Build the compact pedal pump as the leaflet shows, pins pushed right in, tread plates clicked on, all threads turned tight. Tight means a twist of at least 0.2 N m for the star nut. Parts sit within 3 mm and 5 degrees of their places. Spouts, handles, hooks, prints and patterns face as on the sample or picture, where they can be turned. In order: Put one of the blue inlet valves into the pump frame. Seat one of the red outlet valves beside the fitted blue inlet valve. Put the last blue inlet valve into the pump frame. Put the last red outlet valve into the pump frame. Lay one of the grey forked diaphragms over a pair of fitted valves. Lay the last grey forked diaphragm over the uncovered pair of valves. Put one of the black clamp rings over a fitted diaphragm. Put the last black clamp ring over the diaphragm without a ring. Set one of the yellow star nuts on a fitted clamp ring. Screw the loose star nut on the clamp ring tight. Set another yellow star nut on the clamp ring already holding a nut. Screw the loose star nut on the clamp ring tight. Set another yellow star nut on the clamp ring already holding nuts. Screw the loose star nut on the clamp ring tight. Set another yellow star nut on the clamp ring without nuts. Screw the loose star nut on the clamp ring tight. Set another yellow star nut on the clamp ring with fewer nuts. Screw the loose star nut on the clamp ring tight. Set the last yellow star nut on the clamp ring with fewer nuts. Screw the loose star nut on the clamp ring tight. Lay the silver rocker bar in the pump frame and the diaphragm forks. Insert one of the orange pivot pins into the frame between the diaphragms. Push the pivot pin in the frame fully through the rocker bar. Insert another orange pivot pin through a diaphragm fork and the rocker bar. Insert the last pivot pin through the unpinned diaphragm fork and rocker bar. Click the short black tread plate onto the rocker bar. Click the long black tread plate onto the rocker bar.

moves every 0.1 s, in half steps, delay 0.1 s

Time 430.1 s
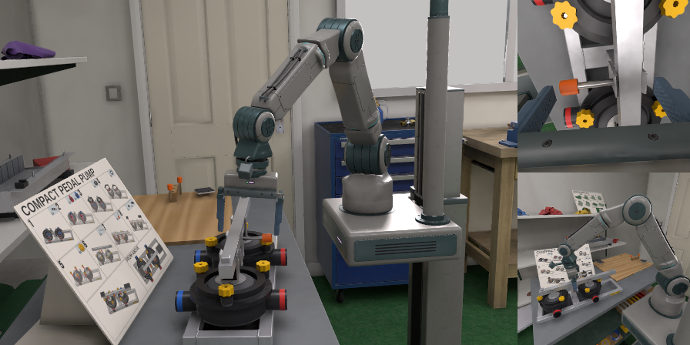C513 R492593530491600501401491506110e551491585

R500510500500500500500
R500502500
hold
R499500502500500500490
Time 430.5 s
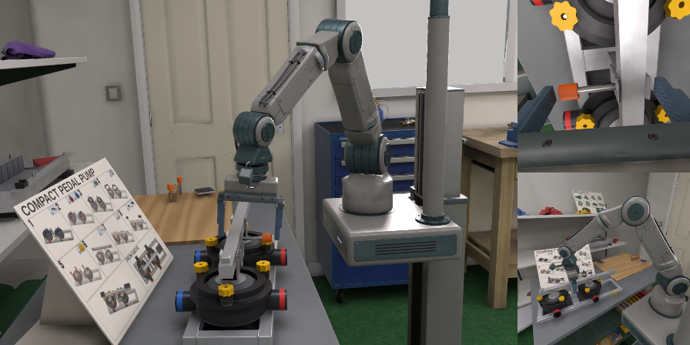C513 R493594530491600501401491506110e550492584

hold
hold
hold
R500500500500500500487
R497500500
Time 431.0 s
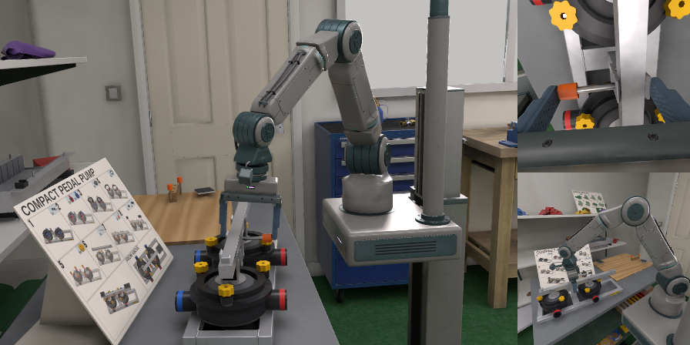C513 R492594530491600501401491506092e550492584

R500500500499500502490
R494500501
R497500500500500503491
R494500501
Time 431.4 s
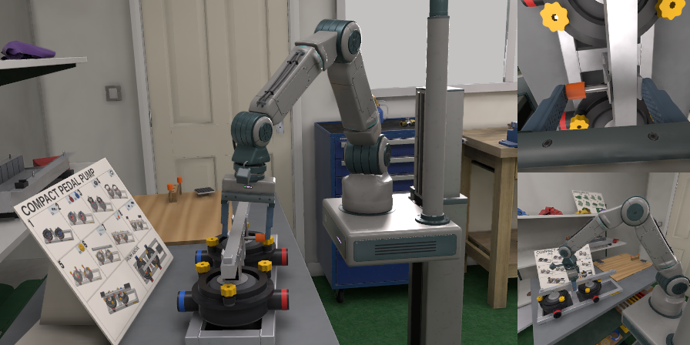C513 R490594530490600501401490505076e550492584

R497500500500500503490
R493500500500502503500
R496500499500502503491
R493500500499500504500
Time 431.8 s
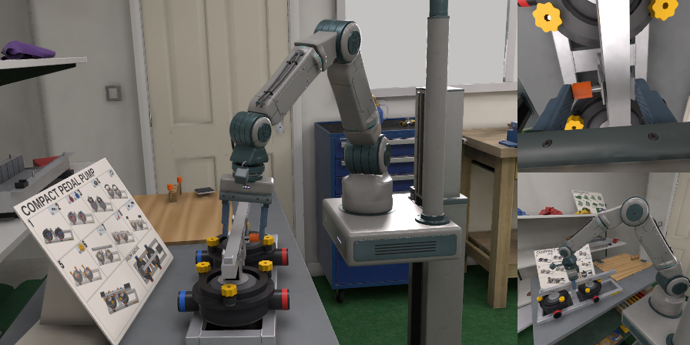C513 R489594530488599501401488506063e550492584

R494502501499500504490
R493500500501500506500
R493500500501502506489
R490500500
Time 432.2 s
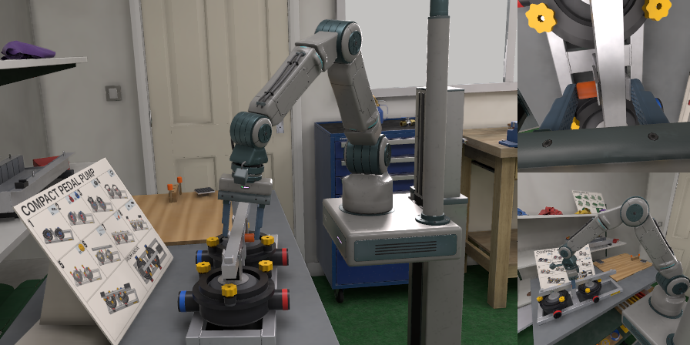C513 R488594530486599502401486505058e550492584

hold
R488500499
hold
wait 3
R488500499499502504511
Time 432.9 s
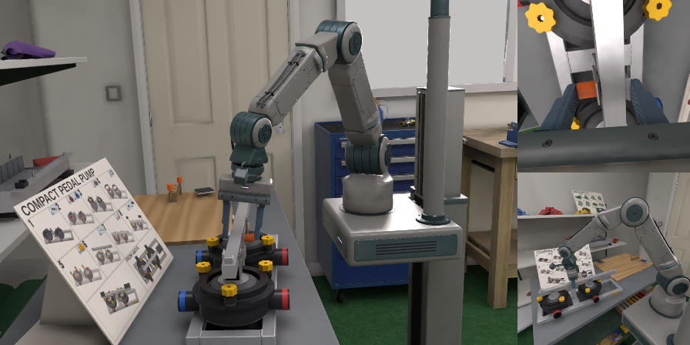C513 R488594530487599502401487505057e550492583

hold
hold
hold
hold
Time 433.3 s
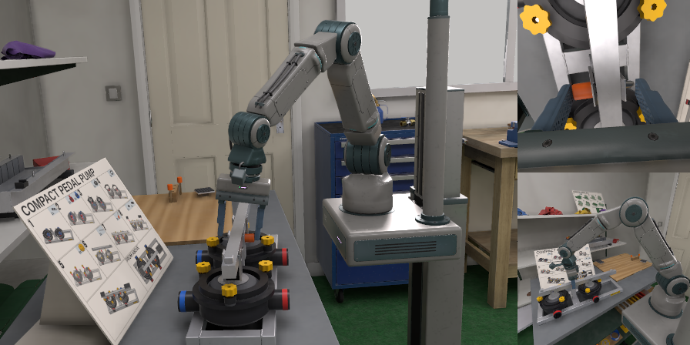C513 R487594530486599502401485506069e550492583

hold
R497484500
R498468503
R493456512
R487458530499502502500
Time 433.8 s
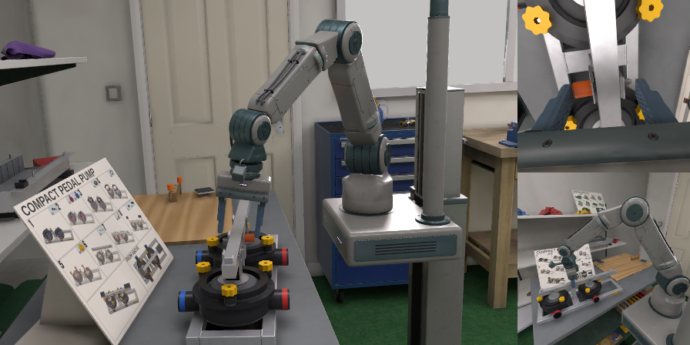C513 R487590530485599502401485506068e551491586

R480470555496504502500
R475480579495506504500
R469486600493506502500
R465492609493508502497
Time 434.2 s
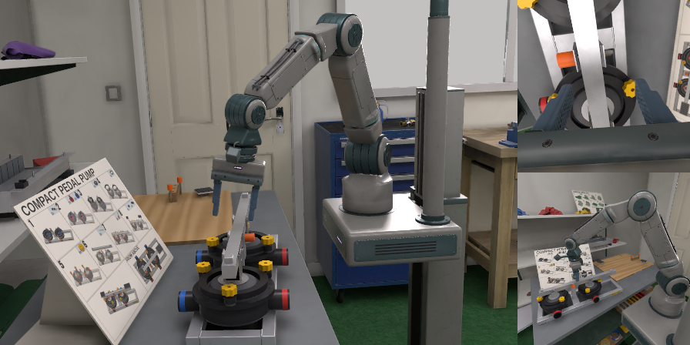C513 R483585543483599499402483509068e552485596

R464496613493508502500
R465498612493508502497
R465500612492510501500
R462504612492510501496
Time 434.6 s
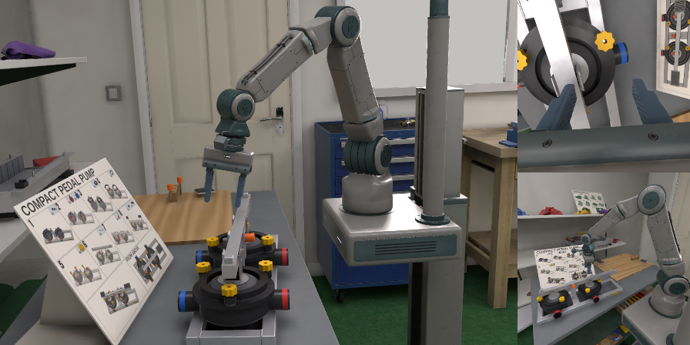C513 R475584566482598495403483516063e552482607

R462504612493510502500e499492534
R463504610493510502494e497494530
R466504610490510503500e491496531
R464506613490510503495
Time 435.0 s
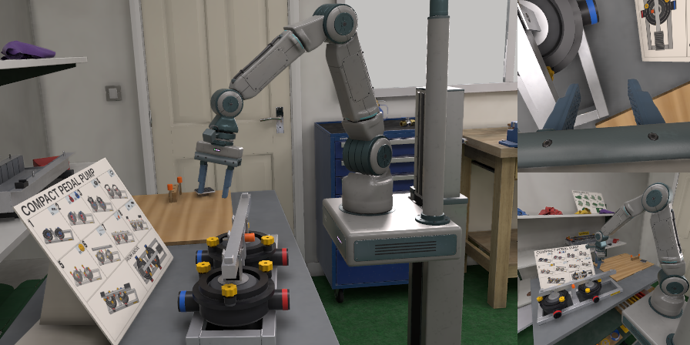C513 R468585588480597490404483524053e551480615

R462508612490510503500
R463508610492510501495
R463508610490510500500
R463508610489510502495
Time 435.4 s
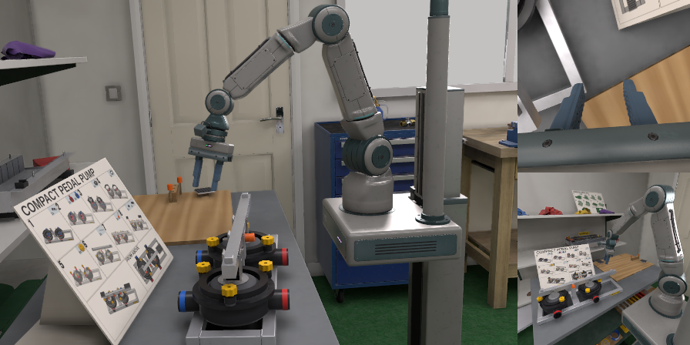C513 R461586611478596485407483532043e546481621

R463508610490512503500
R465510612492512501496
R465510612492510501500
R465512612489510502497
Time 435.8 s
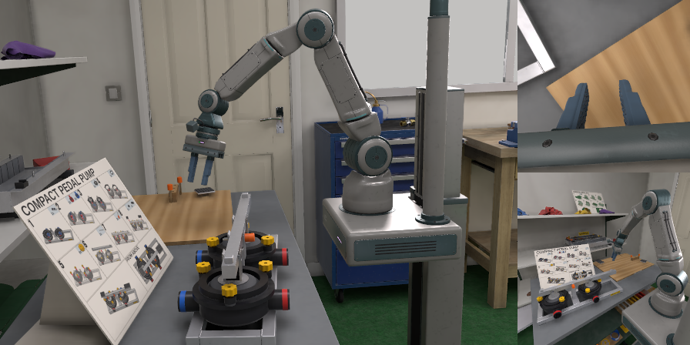C513 R453588634475595480410485540034e537484628

R463510610489510502500e447528540
R463510610490510500500e446532542
R465512609490510500500e446536547
R466512610490510500500e448540556
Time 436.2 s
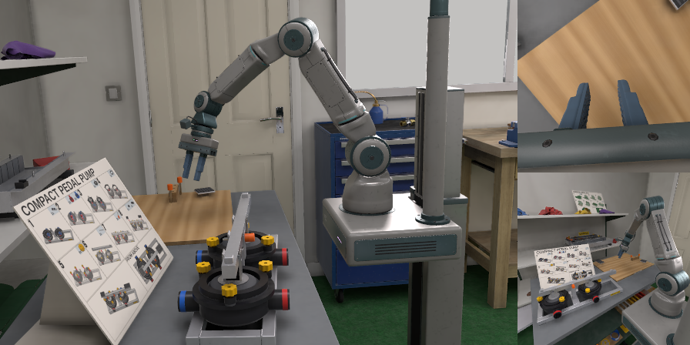C513 R446590657474593474413488548031e526491637

R465512612490510500500e449544560
R463512610492510501500e450550562
R463514610492510501500e453556568
R466512610490510500500e455562572
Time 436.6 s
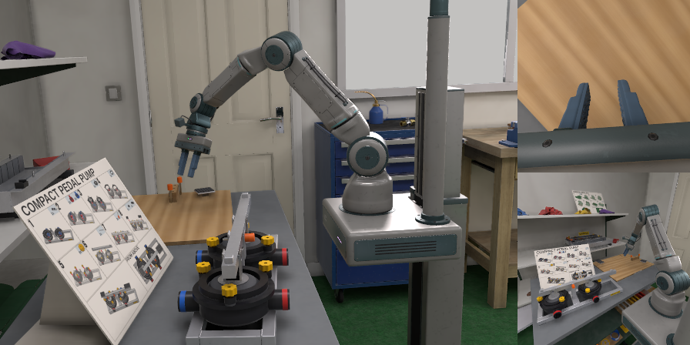C513 R438593680471591470416492554031e515501650

R466514610490510500500e460568575
R466514610492508501500e463576578
R463516610492508501500
R465516609492508501500
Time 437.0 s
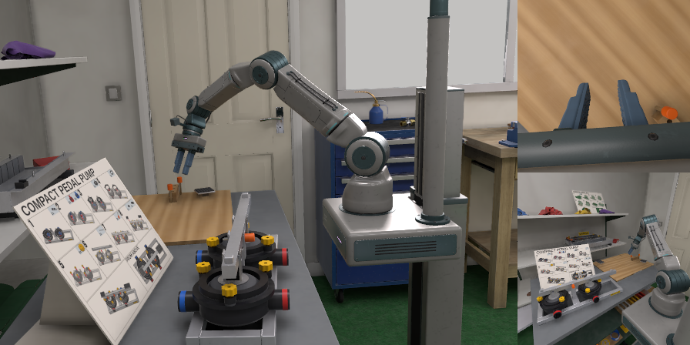C513 R431595702470589465420496560031e507517666

R468516601492508501500
R472514589494506501500
R479512567497504500500
R484510543497502500500
